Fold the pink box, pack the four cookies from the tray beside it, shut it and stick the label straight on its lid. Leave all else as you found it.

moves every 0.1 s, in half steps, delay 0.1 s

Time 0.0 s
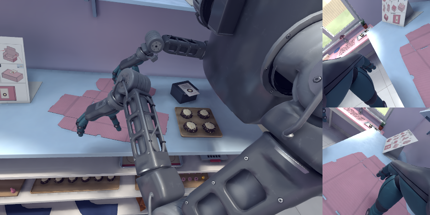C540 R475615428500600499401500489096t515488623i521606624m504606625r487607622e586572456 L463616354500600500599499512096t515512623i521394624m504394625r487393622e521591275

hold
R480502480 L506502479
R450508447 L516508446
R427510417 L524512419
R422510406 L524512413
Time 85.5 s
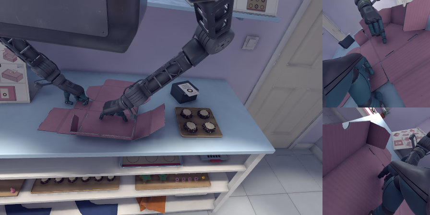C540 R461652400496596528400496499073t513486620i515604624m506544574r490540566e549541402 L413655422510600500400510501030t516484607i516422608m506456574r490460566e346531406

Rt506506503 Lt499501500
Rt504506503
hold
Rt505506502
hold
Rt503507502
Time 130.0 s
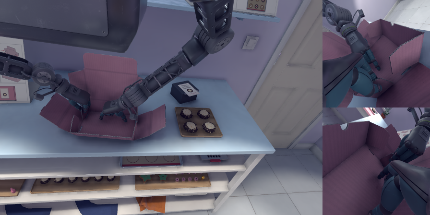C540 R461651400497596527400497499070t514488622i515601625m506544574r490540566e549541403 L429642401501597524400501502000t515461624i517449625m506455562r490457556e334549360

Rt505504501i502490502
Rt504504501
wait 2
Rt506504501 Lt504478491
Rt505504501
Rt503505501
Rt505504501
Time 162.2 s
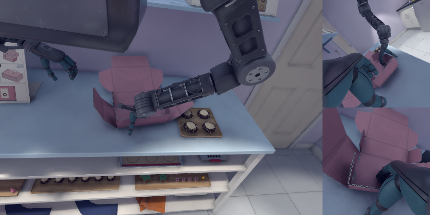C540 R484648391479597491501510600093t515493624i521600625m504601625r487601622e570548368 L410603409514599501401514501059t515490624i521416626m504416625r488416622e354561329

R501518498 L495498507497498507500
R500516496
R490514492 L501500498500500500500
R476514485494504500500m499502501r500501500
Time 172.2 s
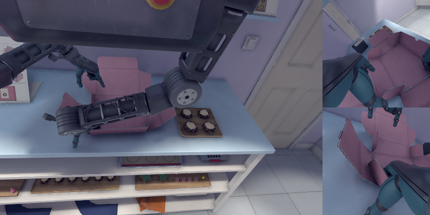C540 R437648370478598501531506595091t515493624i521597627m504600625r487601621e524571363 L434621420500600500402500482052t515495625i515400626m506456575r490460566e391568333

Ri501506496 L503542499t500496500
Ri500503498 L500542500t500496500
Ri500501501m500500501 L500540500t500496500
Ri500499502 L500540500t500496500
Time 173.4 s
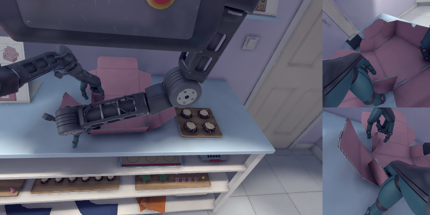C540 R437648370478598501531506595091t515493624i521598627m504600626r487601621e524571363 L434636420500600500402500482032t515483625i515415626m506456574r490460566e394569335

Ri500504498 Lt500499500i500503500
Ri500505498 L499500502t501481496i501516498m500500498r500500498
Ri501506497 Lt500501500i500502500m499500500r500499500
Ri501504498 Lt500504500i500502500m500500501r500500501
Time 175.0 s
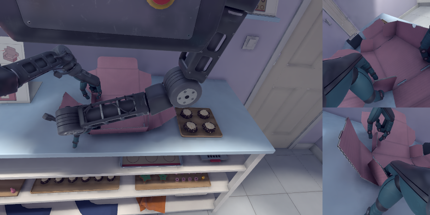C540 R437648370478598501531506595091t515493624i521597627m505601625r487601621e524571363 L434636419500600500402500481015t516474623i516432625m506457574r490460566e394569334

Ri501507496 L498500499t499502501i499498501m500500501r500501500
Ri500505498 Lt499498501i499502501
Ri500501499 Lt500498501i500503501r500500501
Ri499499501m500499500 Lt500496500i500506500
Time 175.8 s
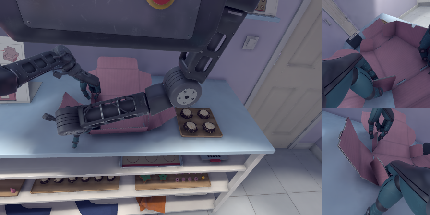C540 R437648370478598501531506595093t515493624i521601626m504601625r487601621e524571363 L433636419500600500402500481003t515467624i516442626m506457575r490460567e394569334

Lt500496500i501506500
Lt500496500i501506499
Lt500495500i500504499
Lt500495500
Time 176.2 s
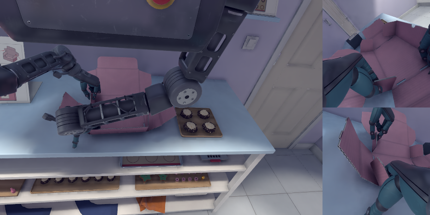C540 R437648370478598501531506595093t515493624i521601625m504601625r487601621e524571363 L433636419500600500402500481000t515464625i517448626m506457575r490460567e394569334

Lt501494498i501507498m500500499r500500499
Lt501487495i503516494m500500497r500500497
Lt502480491i505524489
Lt502479491i504523489m500500497r500500497
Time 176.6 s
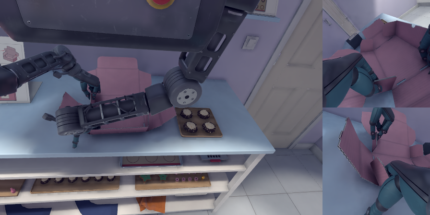C540 R437648370478598501531506595093t515493624i521601625m504601625r487601621e524571363 L433636419500600500402500481000t515462624i517450625m506457572r490460564e394569334

Lt502478491i503523489m500500497r500500497
Rt500496499i500506498m500503499r500501500 Lm500500497r500500497
Rt500486494i500516492m500511495r500507498 Lm500500497r500500497
Rt500478488i500523486m500519491r500515493 Lt503477490m500500497r500500497
Rt499477485i500522485m500520489r500524486
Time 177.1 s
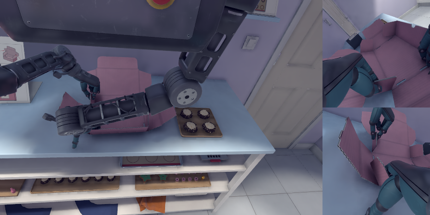C540 R437648370478598501531506595096t515485622i521611621m504607622r487605620e524571363 L433636419500600500402500481000t515462624i517450625m506456568r490460560e394569334

Rt500483487i500515489m500519488r500519489 Lm500500497r500499497
Rm500512491
Rm500507495r500507495 Lm500500497
Lm500499498r500499499
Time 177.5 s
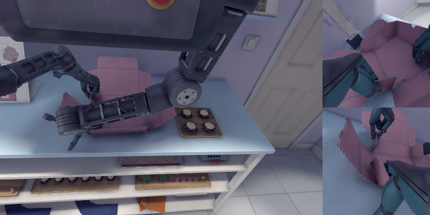C540 R437648370478598500531507595096t515464607i521630608m504629609r487627608e524571363 L433636419500600500402500481000t515462624i517450625m506456565r490459557e394569334

R502498501
R512488502e520504493
R524476505e537506486 Lm500499499r500499499
R531460503e547508490
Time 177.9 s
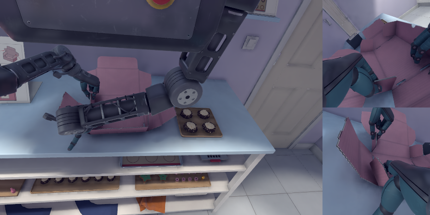C540 R438646370478598500531507595096t515464607i521630608m504630608r487631605e528572362 L433636419500600500402500481000t515462624i517450625m506455563r490458556e394569334

R532446506e547506501
R531432508e548504509
R537424510501498498500t500501500i500498501m500499500r500499501e550502515
R546418513503492497500i500499501m500499501e558500522
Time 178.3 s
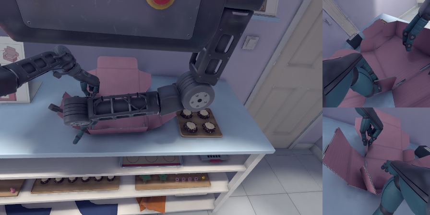C540 R445635371478598500531507595096t515464607i521630608m504630608r487631605e538573363 L433636419500600500402500481000t515462624i517450625m506455562r490457555e394569334

R553420518504482495500t500504504i500496503m500496504r500496503e565498533
R549440523507468492500t500505504i500496503m500498501e561494547
R541464528509458488500t500503503i500495504m500495504r500495504e554490557
R532480529511452487500t500503503m500496503e548486561
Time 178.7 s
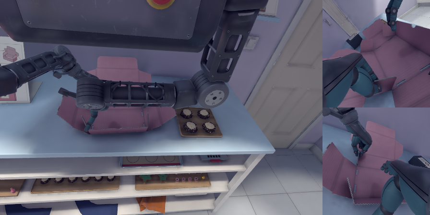C540 R455621375482598501516502599096t515468610i521626611m504627611r487627608e550572372 L433636419500600500402500481000t515462624i517450625m506455562r490457555e394569334

R528488528510450485500i500495504m500496504r500496504e543482561
R527492525510450485500t500503503m500495504r500496503e541480560
R526494527509452486500t500503502i500495504m500495504r500495504e541476560
R525496529511450487500t500503502i500496503m500495504r500495503e543472561
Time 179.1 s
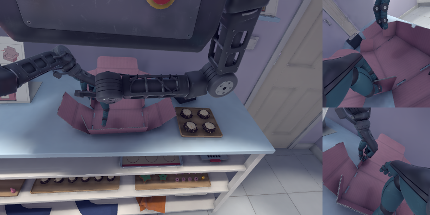C540 R461618381491600503481495598096t515471613i521620615m504622616r487622612e559568384 L433636419500600500402500481000t515462624i517450625m506455562r490457555e394569334

R525496531511446487500t500505503i500495503m500495503r500495504e544466564
R523498534511444487500t500503502i500496503m500495503r500496503e546458566
R524502539511442487500t500505503i500495503m500495503r500495503e545452568
R521506542511438487500m500496503r500496502e542446569
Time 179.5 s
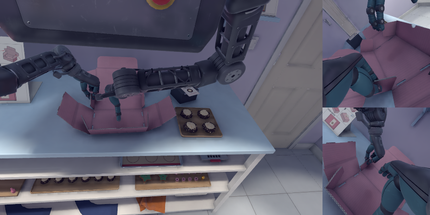C540 R467618387498600510445491583096t515476616i521615619m504615620r487616616e568560397 L433636419500600500402500481000t515462624i517450625m506455562r490457555e394568334

R517510545511436487500t500503502i500495503m500496503r500495503e538442570
R512512547511434489500t500503502m500497502r500497502e532438568
R511518551510434491500t500503502i500496502m500497502r500497502e525436565
R508526552509434493500t500503502m500498501r500498501e514434565
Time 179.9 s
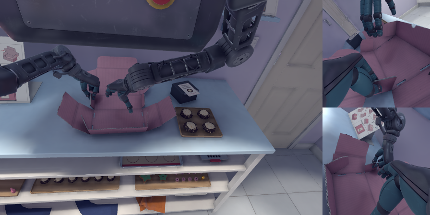C540 R470620396500598518413491549096t515480619i521610622m504611623r487611619e574548411 L433636419500600500402500481000t515462624i517450625m506455562r490457555e394569334

R503534555509434493500t500506502i500496501m500498500r500497501
R499548553509434493500t500516504i500491503m500495501r500498501
R499566549510436491500t500505501i501500500m500498500
R497590537509448493500t500512503i500496501m500496501
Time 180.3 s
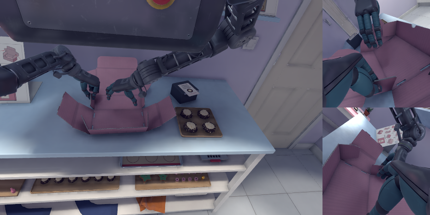C540 R471629407495597524400494504096t515491623i521603624m504607624r488608621e571537423 L433636419500600500402500481000t515462624i517450625m506455562r490457555e394569334

R495596524507462494500t500494499i500504499m500501500e444510517
R497566507501478496500e461514507
R498524506501492498500t500493499e483504504
Rm500501500
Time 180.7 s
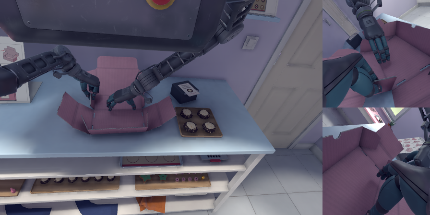C540 R470644412493596526402498480096t515488622i521607623m504607624r488608621e564539425 L433636419500600500402500481000t515462624i517450625m506455562r490457555e394569334

hold
hold
R499518491
R496536482
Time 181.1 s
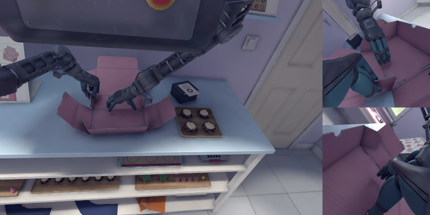C540 R470644412493596527402498480096t515487623i521607623m504607624r488608621e563540424 L433636419500600500402500481000t515462624i517450625m506455562r490457555e394569334

R498542482
R500532494 Lt502483494i503517493
R502528501 L499498502t501494498i501506498
R498526499 L496500499t500501500i500499500
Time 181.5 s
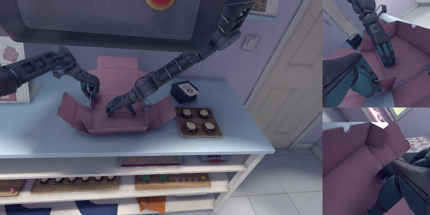C540 R470651409493596526402498481096t514486622i520607623m504607624r488608621e562545420 L433636419500600500402500481000t515462624i517450625m506455562r490457555e394569334

R502524501t501501500 L494500500t500503500i500497501
Ri503500500 L492500499t500499499i500499500
Rt503504501 Lt501500499i500498500
Rt504505502 Lt500506500i498486501m500501502r500501502
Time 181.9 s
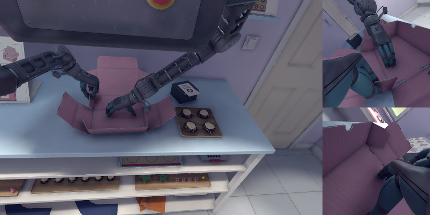C540 R469652409492596526402497480096t512483621i518607623m504607624r488608621e562546419 L432636419500600500402500481000t515465624i517448626m506455562r490457555e393569334

Rt505506503i504500501 Lt500508500i498487499m500502507r500501505
Rt504505502i504501500 Lt500505500i499491499m500500505r500503506
Rt503509503i503498501m500499501 Lt500499500i500499499m500502505r500502506
Rt502512504i502495502m500497501 L499496497t500500501i500499500m500502504r500501505
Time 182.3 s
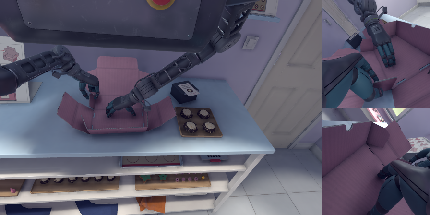C540 R469652409492596526402497480096t513483621i519607624m504608624r488608621e562546419 L432636419500600500402500481010t515471624i516437625m506456568r490460561e393569334

Rt502510503i502497501m500498501 L500480494m500501504r500500504
Rt502508503i502499501m500499501 L501460492t500504500i499496500
L501450492m500499502
Rt503507502i502500500 L502450490502500501500t500505499i500495500r500500501
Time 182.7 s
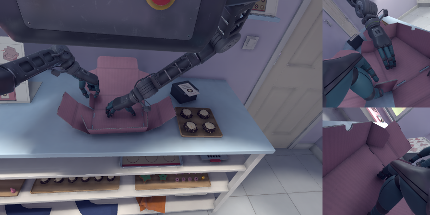C540 R469652409492596526402497480096t512483621i519606624m504607624r488608621e562546419 L433631418500600500402500481012t515472625i515434625m506457572r490460565e392568332

Rt503506502 L503456486503500499500t500504500m500499502
Rt503505502 L507464481505500498500t500505500i500494500
L508472473508502497500t500504500e501492462
Rt503507503i502498501 L508480467512502496500t500506500i499494500
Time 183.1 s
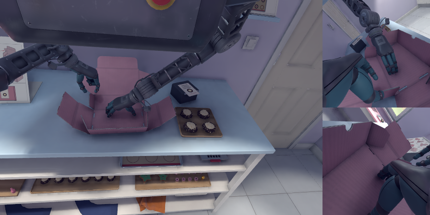C540 R469652409492596526402497480096t512483621i519607623m504607625r488608621e562546419 L434623416501600503402501481020t515477624i515429625m507456574r490460566e390566326

L506488462515502495500t500504500i500496500
Rt503506502 L505494457517502494500t500506500i500495500
Rt503505502i502499500 L506496455517502494500
Rm501500500 L507496453517502494500t500506500i500495500
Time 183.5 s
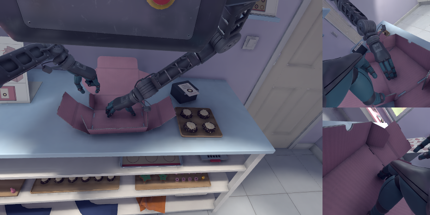C540 R469652409492596526402497480096t512483621i519607624m504607625r488608621e562546419 L436620408505599513402507483029t515483624i515423625m506456574r490460566e390563314

Rt503505502 L504496455519502494500
L507498453519502494500t500505500i500495500
L506498455517502494500i500496500
Rt503507502i502498501 L506498455517502494500t500504500i500495500
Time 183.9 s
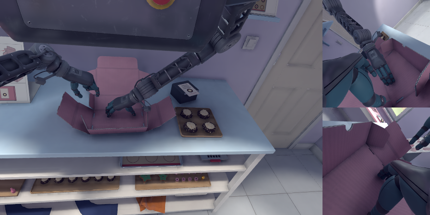C540 R469652409492596526402497480096t512483621i519607623m504607624r488608621e562546419 L437619400509596526402513486037t515489624i515418625m506456574r490460566e390556301

Rt503507503m500499501 L504498455519502494500t500504500i500496500
Rt503508503i502497502 L507498453519502494500t500505500i500496500
Rt503510504i502496502m500498501 L507502453517504494500t500505500i500496500
Rt503509503 L507508453517504494500t500505500i500496500
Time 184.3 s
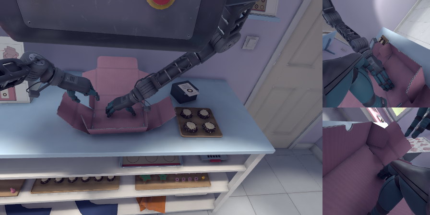C540 R469652409492596526402497480096t512483621i519607623m503607625r488608621e562546419 L439618391514592538402519490045t515494624i515412625m506456574r490460566e390548291

Rt503507503i502498501 L507520453517502494500t500505500i500495500
Rt503506502m501499500 L507532453517502496500
L505548463512502496500
Rt503505502i502499500 L505560476
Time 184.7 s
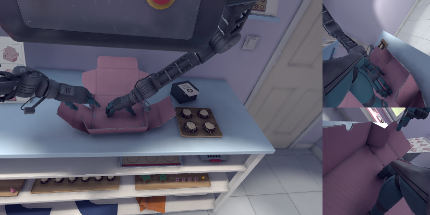C540 R469652409492596526402497480096t512483621i519607624m503607624r488608621e562546419 L441623382518586548403524494053t515499624i515407625m506456574r490460566e391544285

L503566486503500499500
L505562493501500498500
Rm500500501 L515532512494506487500
L527502530490510477500
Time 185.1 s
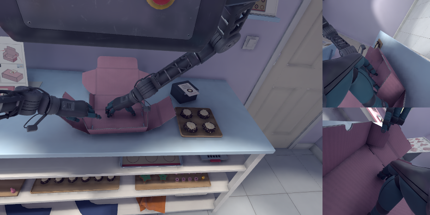C540 R469652409492596526402497480096t512482621i519606624m504607624r488608621e562546419 L442635380520585549404526495053t515499624i515407625m506456574r490460566e394549289

Rt503505502i503501500 L536486535485512471500
L545488523484512468500
L549490512483512470500
L553496501484508475500
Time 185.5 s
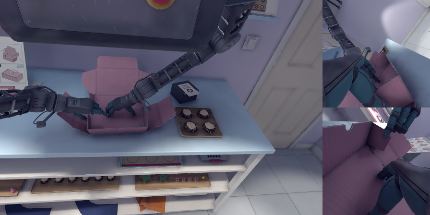C540 R469652409492596526402497480096t512483621i519607624m503607624r488608621e562546419 L450633385541583538411545499053t515500624i515407625m506456574r490460566e393556299

L554504488483504483500
L550514480484502492500
L544520469t501499500
L535524464e526500486
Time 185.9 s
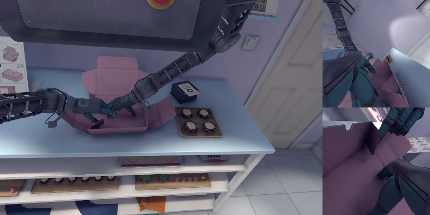C540 R469652409492596526402497480096t512483621i519607624m504607624r488608621e562546419 L461635383550582528415553496054t514500624i515407625m506456574r490460566e396559301

L521516472
L505506491
L483490517
L466478532
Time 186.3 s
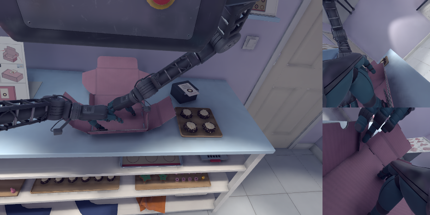C540 R469652409492596526402497481096t512483621i519607624m504607624r488608621e562546419 L464637379550582528415553496053t515500624i515407625m506456574r490460566e398558300

L450474537508500501500
L443480526516498504500
L447492510517496513500
L454502502514494520500
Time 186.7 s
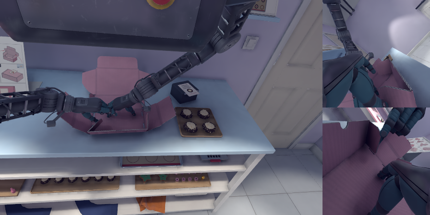C540 R469652409492596526402497481096t512483621i519607623m504607624r488608621e562546419 L455633385548581533414552499053t515499624i515407625m506456574r490460566e394557300

L460506493512492524500
L463502486510492523500e499474463
L475474486506494517500
L487444495t500499500i500501500
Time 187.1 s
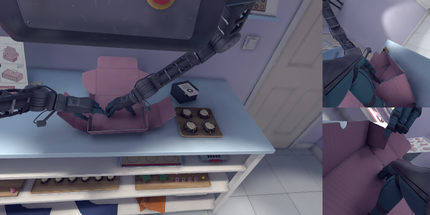C540 R469652409492596526402497481096t512483621i519607624m504607624r488608621e562546419 L446633384534584542407538498053t515500624i515407625m506456574r490460566e392552294

L491426507500498506500
L489428517493498508500i500502500
L484448541485496511500t500493501i500508501m500500499r500500499e471502521
L479472561477496515500t500494500i500505500m499500500r500499500e479528550
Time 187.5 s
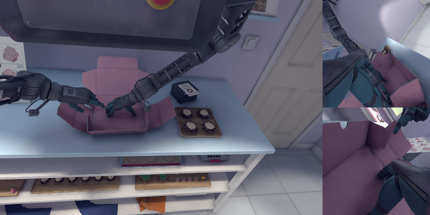C540 R469652409492596526402497481096t512483621i519607624m504607624r488608621e562546419 L444619386528587540406532496051t515499624i515409625m506456574r490460566e385548293

L476490574475496516500t500493500i500507500r500500499
L476498576472496517500t500498500i500503500m500500501r500500501
L476502574472494517500t500498500i500503500
L478502575472494517500t500490500i501510500m501500498r500500498
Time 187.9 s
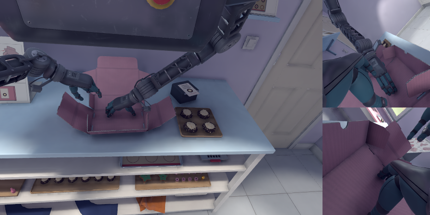C540 R469652409492596526402497481096t512483621i519607624m504607624r488608621e562546419 L439618400516596525403520488041t515492625i515416626m506456574r490460566e383557309

L477504573472496517500t500497500i500503500m500501500r500499500
L477508573473496515500t500497500i500503500r500500501
L481526561477496515500i500502500m500500501r500500501
L486550548482498513500t500493499i500509499m500500499r500500499
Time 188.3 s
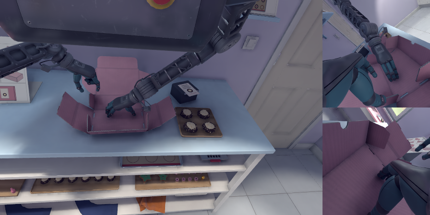C540 R469652409492596526402497481096t512483621i519607624m504607624r488608621e562546419 L434619414505600507402506482033t515487625i515421626m506457574r490460566e384564328

L495576526489498507500t500496500i500502500m500499500r500500499
L498588510t500494499i500505499
L503564499t499500500i500497500r500500501
L501526498
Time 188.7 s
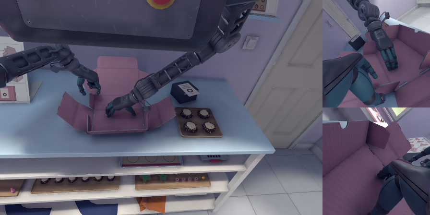C540 R469652409492596526402497481096t512483621i519607623m504607624r488608621e562546419 L433635419500600499402500481025t515481624i515427625m506456574r490460565e388566335

hold
Lt500501500
hold
hold
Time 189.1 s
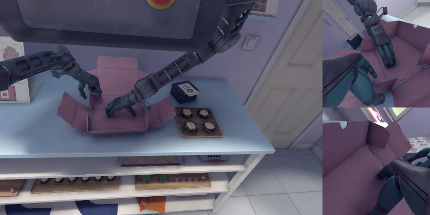C540 R469652409492596526402497481096t512483621i519607623m504607624r488608621e562546419 L433636419500600500402500481028t515483624i515424625m506456574r490460566e388566335

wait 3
Lt500495500i499504500
hold
Li500504500
Lt500496500i500504500
Li500504500
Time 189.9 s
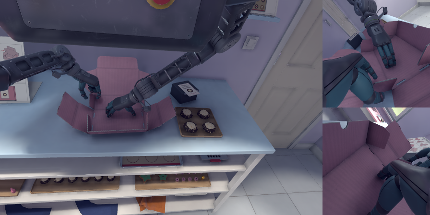C540 R469652409492596526402497481096t512483621i519607623m504607624r488608621e562546419 L433636419500600500402500481021t515478624i515428625m506456574r490460566e388566335

Lt500497500i500504500
Lt500497500i500504500
Lt500496500i500504500
Li500504500
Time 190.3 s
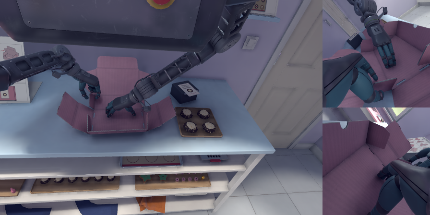C540 R469652409492596526402497481096t512483621i519607623m504607624r488608621e562546419 L433636419500600500402500481015t515475624i515432625m506456574r490460566e388566335

Lt500496500i500504500
Lt500496500i500504500
Lt500496500i500504500
Lt500496500i501505500
